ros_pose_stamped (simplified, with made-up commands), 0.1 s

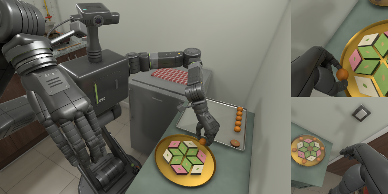R 424 -321 398, 0 0 -100, 100 0 0, 96, tips 15 -12 123, 21 106 124, 4 106 125, -13 107 122, -28 104 102. L 526 155 57, 0 0 -100, -97 23 0, 15, tips 15 -26 124, 15 -67 125, 6 -44 66, -10 -42 59, -22 -40 54. Base. Camera 669 -420 655, -53 63 -57, 76 66 2
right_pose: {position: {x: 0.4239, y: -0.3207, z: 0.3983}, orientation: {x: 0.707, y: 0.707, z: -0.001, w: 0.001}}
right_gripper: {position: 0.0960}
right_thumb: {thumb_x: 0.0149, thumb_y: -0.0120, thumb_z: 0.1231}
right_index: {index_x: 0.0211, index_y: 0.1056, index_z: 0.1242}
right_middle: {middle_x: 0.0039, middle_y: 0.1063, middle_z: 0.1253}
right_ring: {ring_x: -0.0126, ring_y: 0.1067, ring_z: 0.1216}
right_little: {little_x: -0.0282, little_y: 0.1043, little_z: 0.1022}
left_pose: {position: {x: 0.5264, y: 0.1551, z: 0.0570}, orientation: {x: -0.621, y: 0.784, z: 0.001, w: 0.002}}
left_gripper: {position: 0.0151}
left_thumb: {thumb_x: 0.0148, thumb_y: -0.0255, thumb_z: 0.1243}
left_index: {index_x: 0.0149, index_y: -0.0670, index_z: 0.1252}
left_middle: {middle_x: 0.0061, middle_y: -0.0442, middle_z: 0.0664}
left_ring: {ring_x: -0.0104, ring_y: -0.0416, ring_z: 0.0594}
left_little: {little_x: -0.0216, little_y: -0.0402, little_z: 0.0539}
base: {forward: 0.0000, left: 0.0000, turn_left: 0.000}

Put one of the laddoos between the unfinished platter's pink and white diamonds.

right_pose: {position: {x: 0.4239, y: -0.3209, z: 0.3982}, orientation: {x: 0.708, y: 0.707, z: 0.000, w: 0.001}}
left_pose: {position: {x: 0.5278, y: 0.1554, z: 0.0469}, orientation: {x: -0.621, y: 0.784, z: 0.001, w: 0.002}}
left_gripper: {position: 0.0004}
left_thumb: {thumb_x: 0.0150, thumb_y: -0.0319, thumb_z: 0.1225}
left_index: {index_x: 0.0155, index_y: -0.0618, index_z: 0.1239}
left_middle: {middle_x: 0.0061, middle_y: -0.0443, middle_z: 0.0664}
left_ring: {ring_x: -0.0106, ring_y: -0.0419, ring_z: 0.0591}
left_little: {little_x: -0.0212, little_y: -0.0401, little_z: 0.0538}
